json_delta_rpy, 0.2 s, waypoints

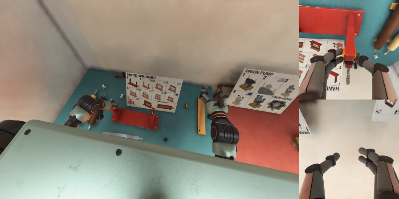R 481 -241 398, 98 2 -19, -3 100 -6, 46, tips 0 -32 146, 12 31 147, -12 31 147. L 382 323 207, 44 -1 -90, 0 100 -1, 25, tips 0 21 145, 12 -21 146, -12 -21 146. Base. Camera 114 13 860, 48 9 -87, 19 -98 0

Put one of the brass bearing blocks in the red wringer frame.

{"right": {"position": {"x": 0.5, "y": -0.1, "z": -0.3}, "rotation": {"roll": 0.0, "pitch": 0.1, "yaw": 0.0}, "thumb": {"thumb_x": 0.0, "thumb_y": -0.2, "thumb_z": 0.1}, "index": {"index_x": 0.0, "index_y": 0.3, "index_z": 0.1}, "middle": {"middle_x": 0.0, "middle_y": 0.3, "middle_z": 0.1}}, "left": {"position": {"x": -1.0, "y": 0.0, "z": -15.1}, "rotation": {"roll": 0.3, "pitch": -9.3, "yaw": 0.0}, "grip": 0.08, "thumb": {"thumb_x": 0.0, "thumb_y": -14.8, "thumb_z": -5.3}, "index": {"index_x": 0.0, "index_y": 10.9, "index_z": -3.2}, "middle": {"middle_x": 0.0, "middle_y": 11.2, "middle_z": -3.5}}, "base": {"forward": 0.2, "left": 0.2, "turn_left": 0.0}}
